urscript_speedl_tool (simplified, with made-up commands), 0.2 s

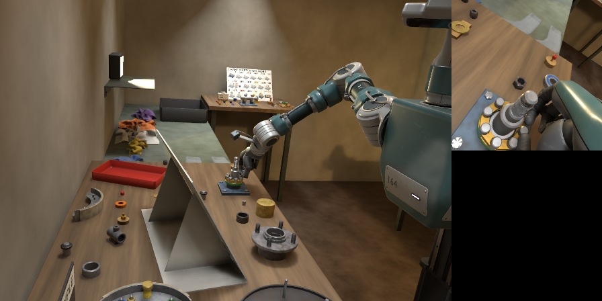R 103 504 1319, -13 99 -6, -18 4 98, 5, tips 18 32 107, 19 58 108, 7 44 66, -10 41 58, -22 41 53. Base. Camera 555, 2 29 96, 100 -8 0

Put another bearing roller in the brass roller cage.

speedl(in_tool([0.000, 0.000, 0.000, 0.00, 0.00, 0.00]), a=5)
rq_move(235)
set_thumb([0.000, 0.000, 0.000])
set_index([-0.002, 0.009, 0.000])
set_middle([0.000, 0.002, 0.022])
set_ring([0.000, 0.000, 0.010])
set_little([0.002, -0.005, 0.009])
set_base([0.000, 0.000, 0.00])
